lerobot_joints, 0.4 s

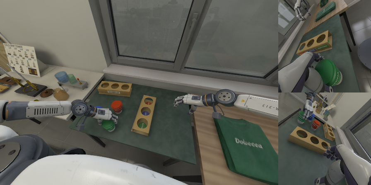R joints 100 53 -124 105 -50 28 125, 505 -149 896, 3 13 -99, 26 96 14, 73, tips 15 3 125, 21 91 126, 4 91 125, -13 91 122, -27 93 108. L joints 76 89 -117 125 92 -25 -42, 328 294 799, 0 0 -100, -45 89 0, 76, tips 15 0 124, 24 -95 126, 6 -88 125, -10 -40 66, -21 -39 60. Torso joints 686. Base. Camera 126 22 1396, 65 19 -74, 28 -96 0
{"right_j1.pos": 100.4, "right_j2.pos": 53.0, "right_j3.pos": -123.6, "right_j4.pos": 104.9, "right_j5.pos": -50.3, "right_j6.pos": 27.6, "right_j7.pos": 125.3, "right_grip.pos": 76, "right_thumb_x.pos": 15.5, "right_thumb_y.pos": 3.1, "right_thumb_z.pos": 124.8, "right_index_x.pos": 21.2, "right_index_y.pos": 90.7, "right_index_z.pos": 125.6, "right_middle_x.pos": 4.2, "right_middle_y.pos": 90.8, "right_middle_z.pos": 125.1, "right_ring_x.pos": -12.7, "right_ring_y.pos": 91.1, "right_ring_z.pos": 121.8, "right_little_x.pos": -27.1, "right_little_y.pos": 92.7, "right_little_z.pos": 107.9, "left_j1.pos": 75.9, "left_j2.pos": 89.2, "left_j3.pos": -116.8, "left_j4.pos": 125.0, "left_j5.pos": 92.1, "left_j6.pos": -25.1, "left_j7.pos": -42.0, "left_grip.pos": 79, "left_thumb_x.pos": 15.3, "left_thumb_y.pos": -0.4, "left_thumb_z.pos": 124.4, "left_index_x.pos": 23.6, "left_index_y.pos": -95.0, "left_index_z.pos": 125.5, "left_middle_x.pos": 5.9, "left_middle_y.pos": -88.5, "left_middle_z.pos": 125.5, "left_ring_x.pos": -9.9, "left_ring_y.pos": -40.2, "left_ring_z.pos": 66.0, "left_little_x.pos": -21.4, "left_little_y.pos": -38.6, "left_little_z.pos": 59.5, "t1.pos": 685.9, "forward.pos": 0.0, "left.pos": 0.0, "turn_left.pos": 0.0}

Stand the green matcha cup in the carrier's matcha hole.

{"right_j1.pos": 100.4, "right_j2.pos": 53.1, "right_j3.pos": -123.6, "right_j4.pos": 104.9, "right_j5.pos": -50.3, "right_j6.pos": 27.7, "right_j7.pos": 125.3, "right_grip.pos": 75, "right_thumb_x.pos": 15.5, "right_thumb_y.pos": 2.9, "right_thumb_z.pos": 124.8, "right_index_x.pos": 21.2, "right_index_y.pos": 90.9, "right_index_z.pos": 125.8, "right_middle_x.pos": 4.2, "right_middle_y.pos": 90.9, "right_middle_z.pos": 125.1, "right_ring_x.pos": -12.7, "right_ring_y.pos": 91.4, "right_ring_z.pos": 121.2, "right_little_x.pos": -27.1, "right_little_y.pos": 92.8, "right_little_z.pos": 108.1, "left_j1.pos": 76.1, "left_j2.pos": 89.4, "left_j3.pos": -116.5, "left_j4.pos": 125.4, "left_j5.pos": 91.9, "left_j6.pos": -25.6, "left_j7.pos": -41.5, "left_grip.pos": 57, "left_thumb_x.pos": 15.3, "left_thumb_y.pos": -17.0, "left_thumb_z.pos": 124.4, "left_index_x.pos": 23.6, "left_index_y.pos": -87.6, "left_index_z.pos": 125.5, "left_middle_x.pos": 5.9, "left_middle_y.pos": -80.7, "left_middle_z.pos": 124.1, "left_ring_x.pos": -9.9, "left_ring_y.pos": -40.2, "left_ring_z.pos": 63.0, "left_little_x.pos": -20.2, "left_little_y.pos": -38.8, "left_little_z.pos": 56.0, "t1.pos": 685.9, "forward.pos": 0.0, "left.pos": 0.2, "turn_left.pos": 0.0}
